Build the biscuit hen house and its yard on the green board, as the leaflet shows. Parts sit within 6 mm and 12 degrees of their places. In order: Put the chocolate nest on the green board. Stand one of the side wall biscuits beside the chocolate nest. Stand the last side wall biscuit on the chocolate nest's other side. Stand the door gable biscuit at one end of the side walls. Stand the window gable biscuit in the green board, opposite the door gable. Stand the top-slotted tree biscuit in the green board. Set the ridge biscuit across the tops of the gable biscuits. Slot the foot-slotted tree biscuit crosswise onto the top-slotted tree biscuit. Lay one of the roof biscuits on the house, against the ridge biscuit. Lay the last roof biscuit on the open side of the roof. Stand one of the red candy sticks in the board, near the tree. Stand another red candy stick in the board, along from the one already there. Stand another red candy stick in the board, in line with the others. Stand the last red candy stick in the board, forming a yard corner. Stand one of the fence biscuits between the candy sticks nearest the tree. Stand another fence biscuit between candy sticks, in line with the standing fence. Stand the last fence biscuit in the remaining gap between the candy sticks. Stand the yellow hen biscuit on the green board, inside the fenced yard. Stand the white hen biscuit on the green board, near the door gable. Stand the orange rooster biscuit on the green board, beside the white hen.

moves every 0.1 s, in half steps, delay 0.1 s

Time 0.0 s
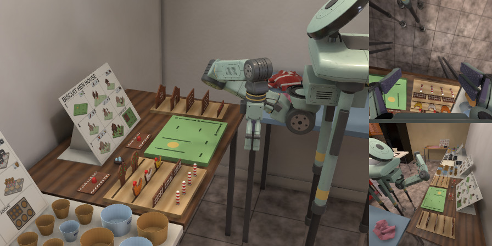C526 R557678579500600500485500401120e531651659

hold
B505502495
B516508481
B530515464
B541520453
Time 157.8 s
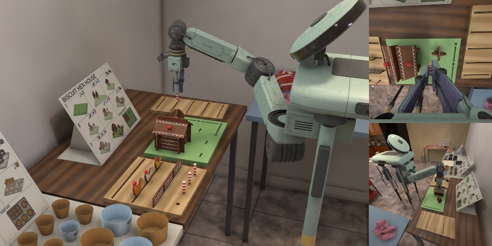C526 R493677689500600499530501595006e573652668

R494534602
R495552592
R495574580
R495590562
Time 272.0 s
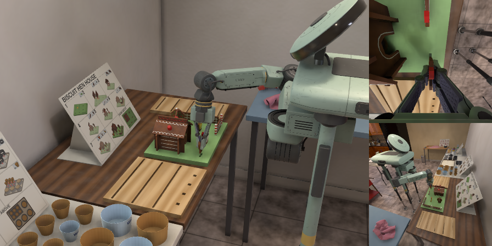C526 R517714634495598483595499470006e606661669

hold
hold
hold
R500502500
R500506500
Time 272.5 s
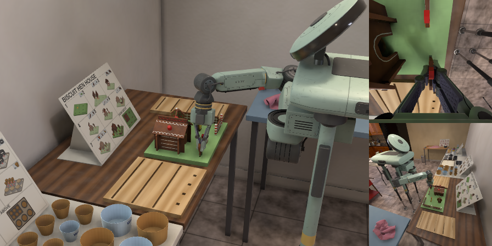C526 R517715634495598483596500470006e606661669

R500510500
R500512500
R500512500
R500512500
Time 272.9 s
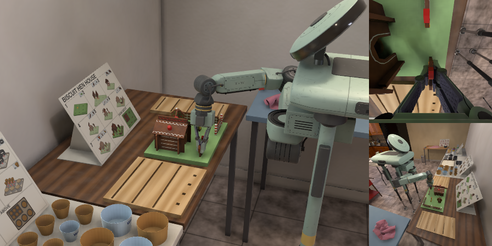C526 R517717634495598483596500470006e606662670

R500510500
R500508500
hold
hold
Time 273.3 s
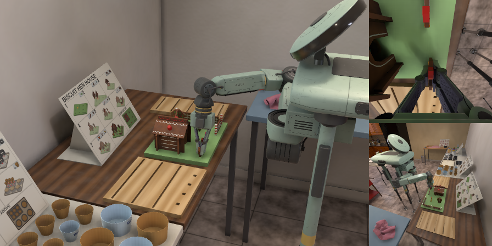C526 R517719634495598483596500470006e606662670

R502502500500500500504
hold
R500500502
hold
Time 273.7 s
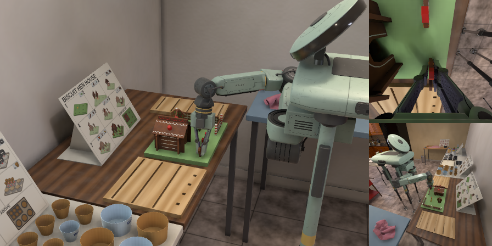C526 R517719634495598483596500470010e606662670

hold
hold
hold
R500476500500500500540
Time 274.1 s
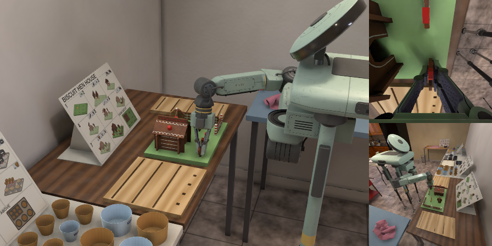C526 R517719634495598483596500470010e606662670

R500448500500500500540
R500420498500500500540
R506406497500500498540e497464488
R529408489506500497540e514458480
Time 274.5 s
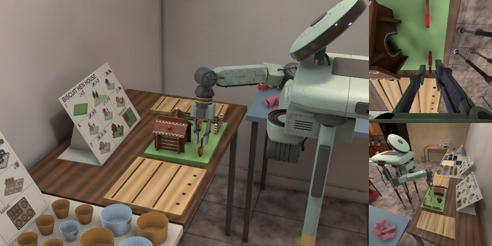C526 R517703634495599484595499470030e606656668

R558424483513500495540e538458470
R579450475521500494500e545480477
R586478474525500493500e540500487
R569512480517500494500e537514494
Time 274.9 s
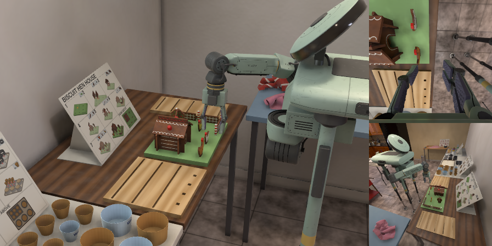C526 R532692629498600498595501470066e615651663

R544534487
R521528492
hold
hold
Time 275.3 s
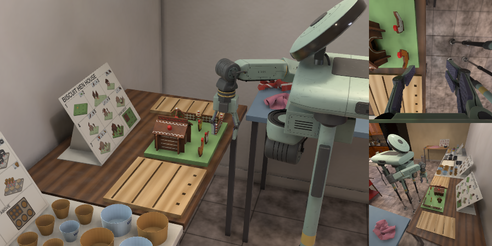C526 R538696627500600500595500470070e619654662

hold
hold
hold
hold
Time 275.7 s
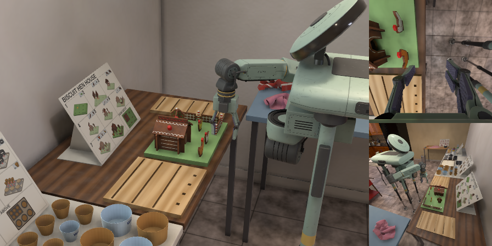C526 R538696627500600500595500470070e619653662

hold
hold
hold
hold
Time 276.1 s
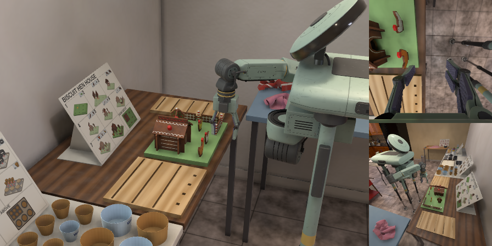C526 R538696627500600500595500470070e619653662

done
